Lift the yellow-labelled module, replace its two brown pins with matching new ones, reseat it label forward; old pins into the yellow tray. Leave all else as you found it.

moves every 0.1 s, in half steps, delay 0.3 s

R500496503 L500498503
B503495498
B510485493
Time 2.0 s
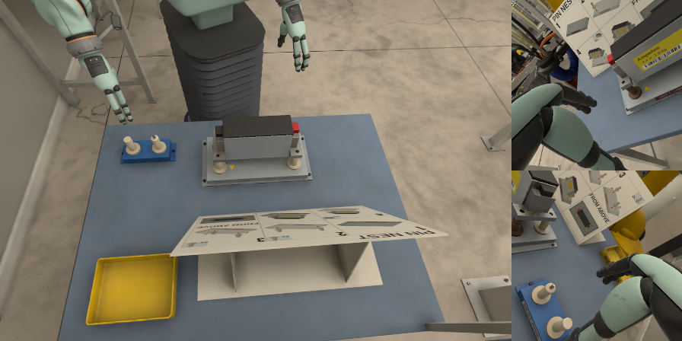C561 R426622362500600500546500411080t513490603i518589604m503590605e359563429 L525618401500600500454500589080t513510603i518411604m503410605e579579460

B518473488
B523466485
B522467486
B515476490
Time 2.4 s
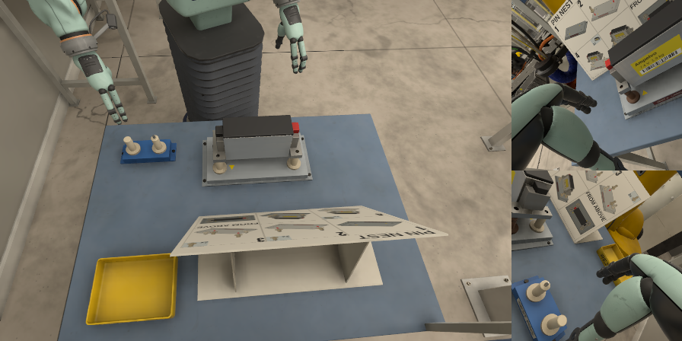C561 R422621360500600500544500410080t513490603i518589604m503590605e357563427 L523618397500600499455500589080t513510603i518411604m503410605e577579456

L506492515 B506490495
hold
hold
hold
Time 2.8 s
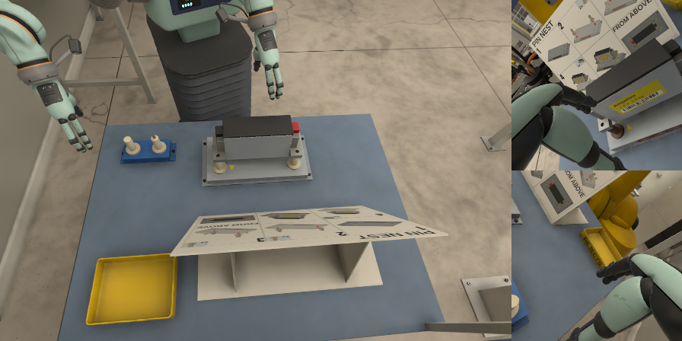C561 R407624344501600502541501409080t513490603i518589604m503590605e346563418 L508619378501600501458499591080t513510603i518411604m503410605e567579438

hold
hold
hold
hold
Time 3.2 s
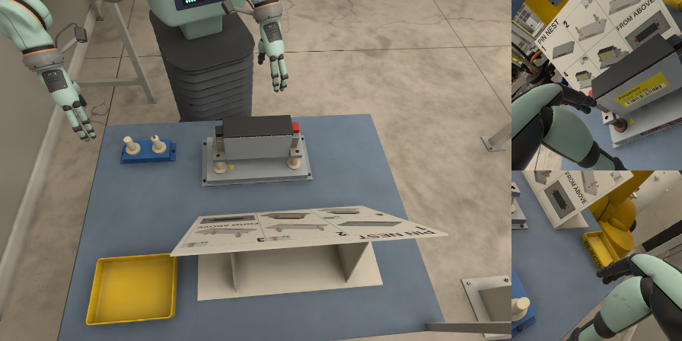C561 R410621349500600500541500409080t513490603i518589604m503590605e346562418 L511618383500600500459500591080t513510603i518411604m503410605e568578438

hold
hold
R513502503500498500500t500503501i500497501m500497500 L499496489500504500500t500497501i500503501m500503500
R527508504500494500500t500509501i500491501m500491500 L493496471500510500500t500495501i500505501m500505500
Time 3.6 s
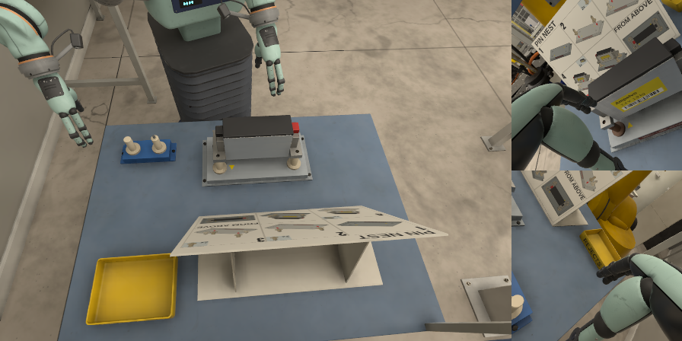C561 R409622347500600500541500409080t513490603i518589604m503590605e346563418 L510618381500600500459500591080t513510603i518411604m503410605e567578437

R552512508500488500500t500512501i500489501m500488500 L489494450500518500500m500505500
R577516516500484500500t500512500i500488500m500488500 L487490433500524500500t500495500i500504500m500505500
R593520521500482500500t500511500i500490500m500488500 L487488423499528502500t500492501i500505501m500503500
R601522522498480499500t500511500i500489500m500488500 L487492420497530500500t500499500i500501500
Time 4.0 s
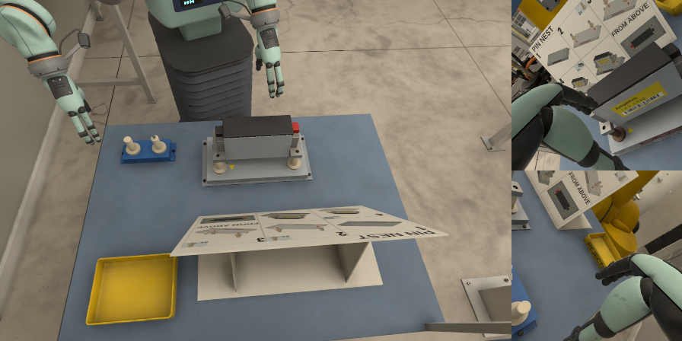C561 R413624348500600500544500410076t513495605i518583606m503584605e346564415 L509617377500600501464499593080t513507604i518415605m503414605e566580436

R602522520498478499500t500513500i500489500m500488500 L486514428497528500500
R601522522498478499500t500507500m500492500 L489536443497522500500
R596522521500480500500t500510499i500495499m500497499 L494546469496512502500
R585518519500482500500t500499500i500498500m500498500 L498546493496506502500
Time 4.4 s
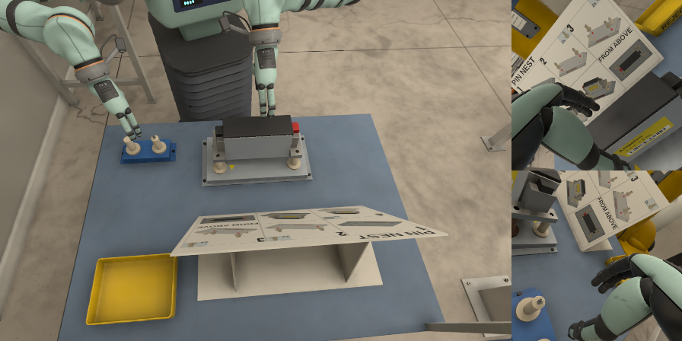C561 R434629352500600500557500418048t513509605i518569606m503569605e350578400 L506616359500600501484499599071t513502605i518419606m503417605e560587430

R562512516498486499500t500503500i500497500m500497500 L502540504497502500500
R538506513498492499500t501510498i500492499m500495499 L501528506
R518502507t500501500i500498500m500498500 L499512504
Rt500508499i500495499m500497500 L498502503
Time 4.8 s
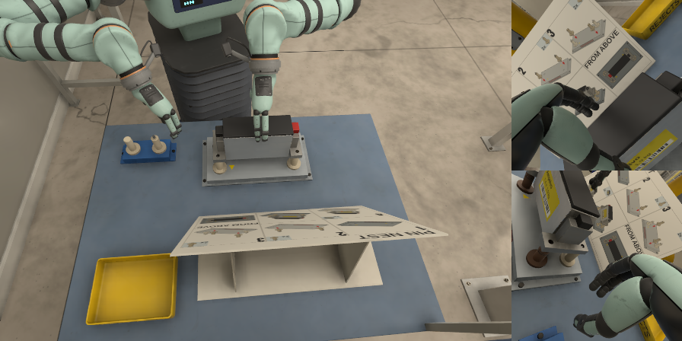C561 R453634356499600500568501427034t513516604i518563605m503564605e363593384 L505627353500600500493500600073t513504604i518418605m503417605e557596427

Rt499496501i500503501m500501501
hold
Rm500501500
R500496503t500498500i500501500
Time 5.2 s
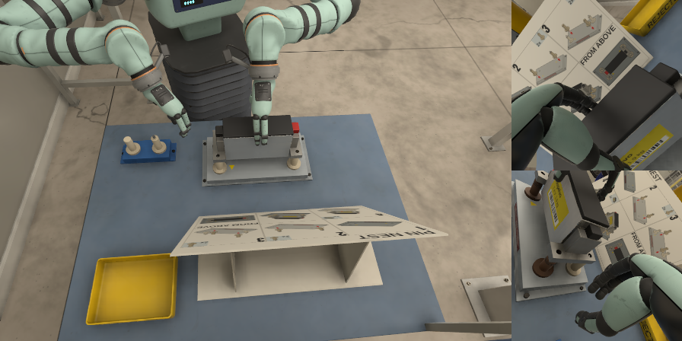C561 R457635357500600500570500428024t513522604i518558605m504560605e367596381 L505630353500600500492500600073t513504604i518418605m503417605e557599428

R500494503 L502496504
R499492504 L503494505
hold
R502496504
L500496503
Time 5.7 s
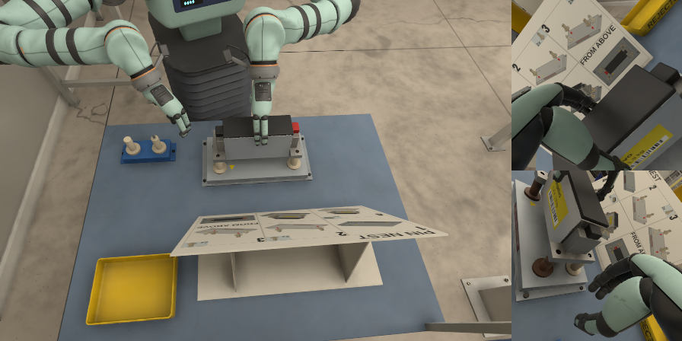C561 R457635357500600500570500428030t512518604i518560606m503561605e366596381 L505630353500600500492500600073t513504604i518418605m503417605e557599428

hold
L499498502t500495500i500505500m500505500
L498498499
L498498499t500495500m500505500
Lt500495500i500504500m500505500
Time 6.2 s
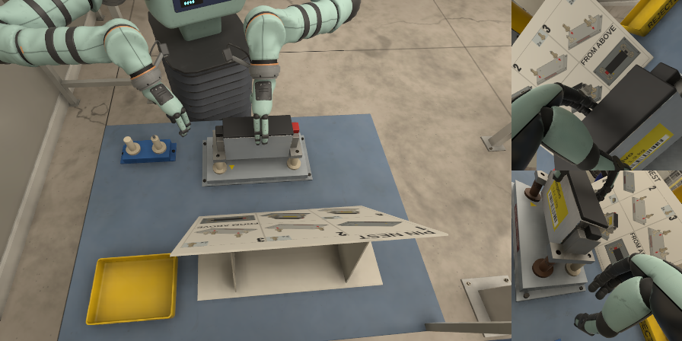C561 R457635357500600500570500428030t512518604i518560605m503561605e366596381 L505630353500600500492500600073t513504604i518418605m503417605e557599428

Lt500495500i500504500m500505500
Lt500495500i500505500m500505500
Lt500496500i500504500m500505500
Lt500496500i500505500m500505500
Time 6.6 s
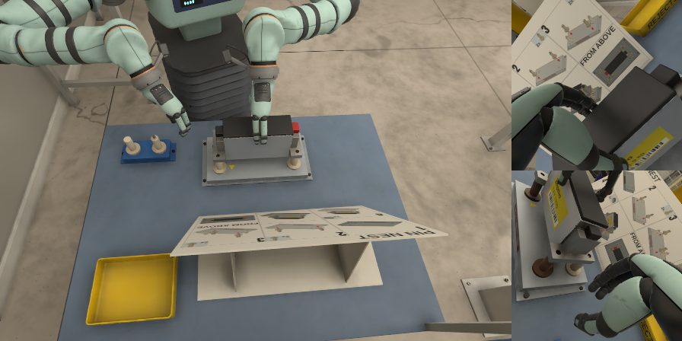C561 R457635357500600500570500428030t512518604i518560605m503561605e366596381 L505630352500600500492500600062t513498605i518423605m504423605e556599427

Lt499500500i500500499m500501500
Lt500487499i500508499m500504499
Lt501472495i500517498m500509498
Lt503460489i499526496m500514497
hold
Lt503460488i499528495m500517497
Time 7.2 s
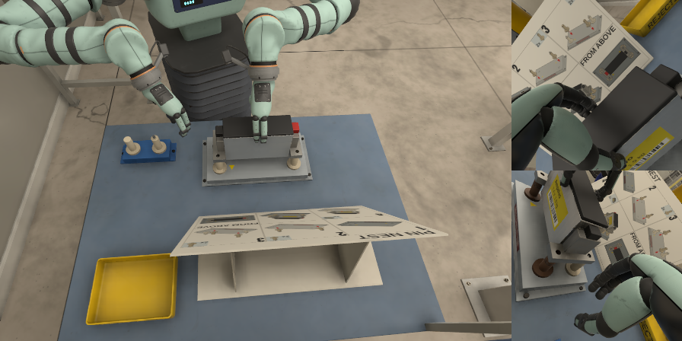C561 R457635357500600500570500428030t512518604i518560605m503561605e366596381 L505630352500600500492500600052t513493604i518428605m504428605e556599427

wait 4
L500494503
L500490503
L500482503
L502476504
L502464504
L499452504
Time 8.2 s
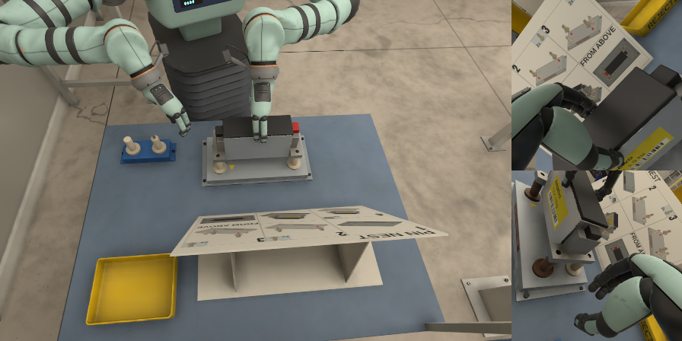C561 R457635357500600500570500428030t512518604i518560605m503561605e366596381 L505630352500600500492500600049t513492605i517430605m503429605e556599427

L498444506
L499430507
L499434507
L501454506
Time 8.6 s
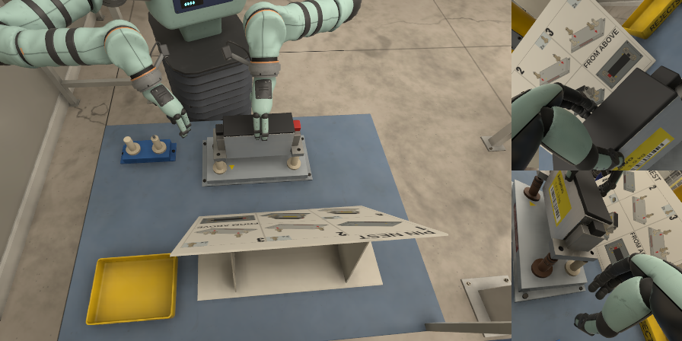C561 R457635356500600500570500428030t512518604i518560605m503561605e366595381 L505626352500600500492500600049t513492605i517430606m503429606e556596427

L502472504
hold
hold
hold
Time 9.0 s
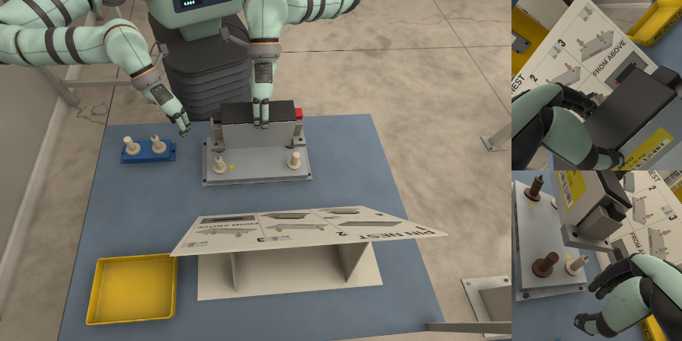C561 R457635357500600500570500428030t512518604i518560605m503561605e366595381 L505617352500600500492500600049t513492605i517430606m503429606e556590427

hold
hold
L499484507
hold
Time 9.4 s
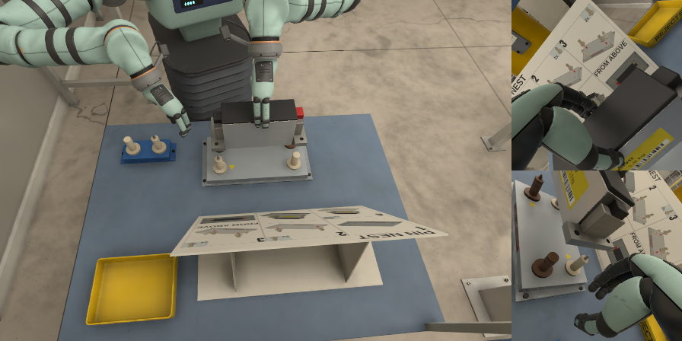C561 R457635356500600500570500428030t512518604i518560605m503561605e366595381 L505616352500600500492500600049t513492605i517430606m503429606e556590427

L499484507
hold
hold
L508484506
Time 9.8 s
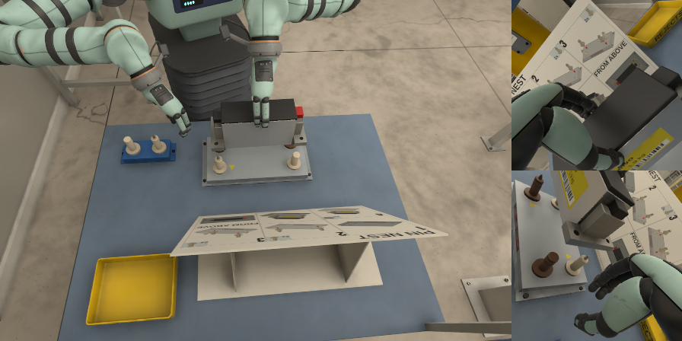C561 R457635357500600500570500428030t512518604i518560605m503561605e366595381 L505616352500600500492500600049t513492605i517430606m503429606e556590427

R502496504 L518484507
R513496506 L532486508
R528498510 L549486509
R552502511500498500500 L569484509
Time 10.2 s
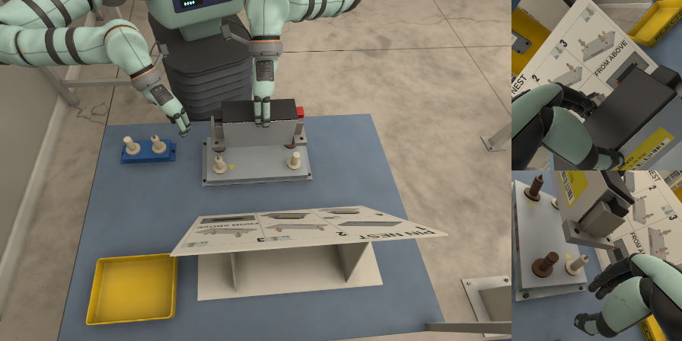C561 R457635356500600500570500428030t512518604i518560605m503561605e366595381 L506616353500600500492500600049t513492605i517430606m503429606e556590427

R575508512 L582484509
R586520515 L592486510
R580532515 L597484511
R550548512 L595484512
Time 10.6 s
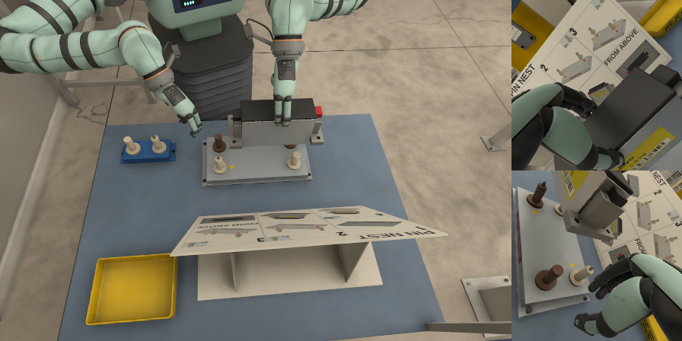C561 R465636358500600501570500429030t512518604i518560605m503561605e373598377 L518616353500600500492500600049t513492605i517430606m503429606e562591431

R517556508 L595482512
R501546506 L592482512
R496532505 L592484512
R496514505 L592490510
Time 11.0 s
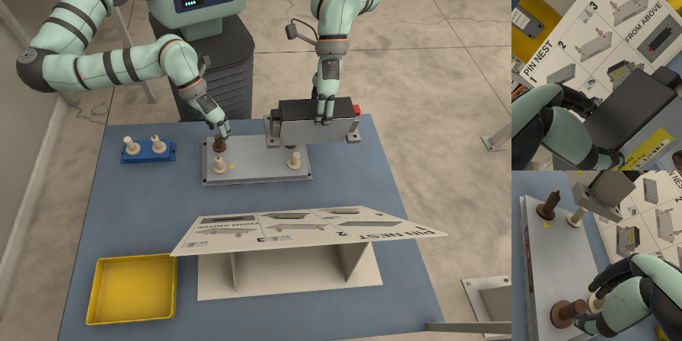C561 R480645359499600501570501429030t512518604i518561605m503561605e388606371 L540616355499600500492500600049t513492605i517430606m503429606e572593440

L588500509
L575516509
L559530509
L541548507
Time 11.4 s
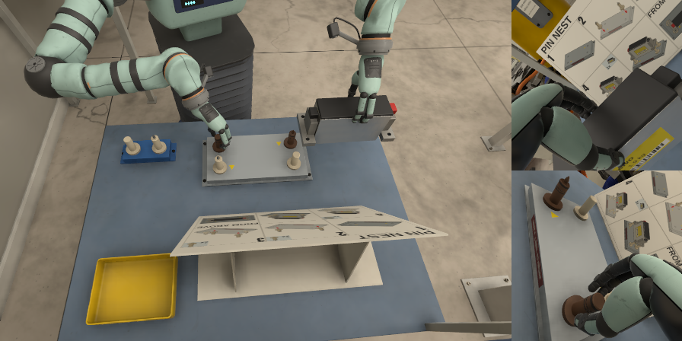C561 R480652359500600500570500429030t512518604i518561605m503561605e388611372 L561617357499600500492500600049t513492605i517430606m503429606e578595448

L523558506
L506552505
L498538503
L495520503
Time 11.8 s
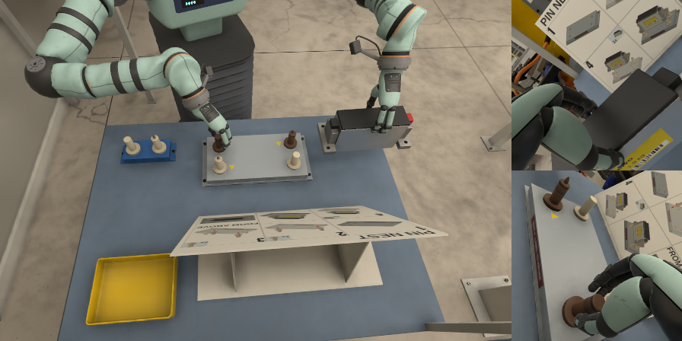C561 R480652360500600500570500429030t512518604i518561605m503561605e388611372 L574629358499600500492500600049t513492605i517430606m503429606e581601453

L493506505
R496496505 L493492505
L495486503
hold
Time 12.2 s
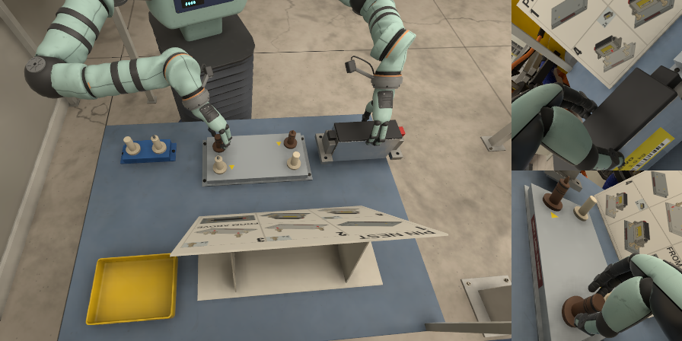C561 R480652359500600500570500429030t512518604i518561605m503561605e388611372 L575640358500600500492500600049t513492605i517430606m503429606e581607454

hold
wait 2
R495496503 L495482503
R492496504 L493480502
L493480502
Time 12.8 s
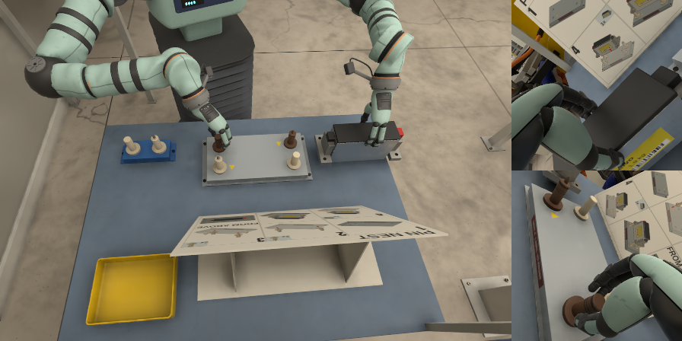C561 R480652360500600500570500429030t512518604i518561605m503561605e388611372 L575641358500600500492500600049t513492605i517430606m503429606e581608454

hold
hold
hold
R498500503t500506500i500495500m500495500
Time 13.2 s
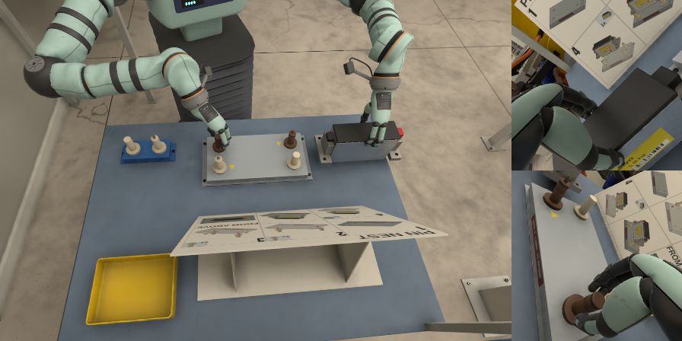C561 R479652360500600500570500429030t512518604i518561605m503561605e388611373 L575640358500600500492500600049t513492605i517430606m503429606e581608454

R498504503t500510500m500490500
R496504502t500505500i500494500m500495500
Rt500504500i500494500m500495500
Rt501500500i500498500m500499500
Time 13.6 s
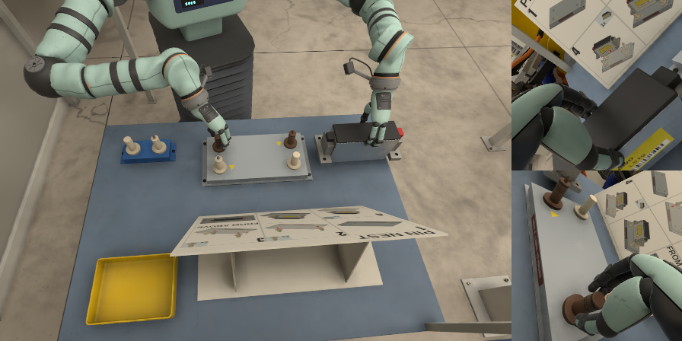C561 R479652359500600500570500429028t512519604i518560605m504560605e388612373 L575640358500600500492500600049t513492605i517430606m503429606e581608454

Rt501504499i500497499m500498499
Rt501508498i500496498m500497499
hold
R498494503i500496499
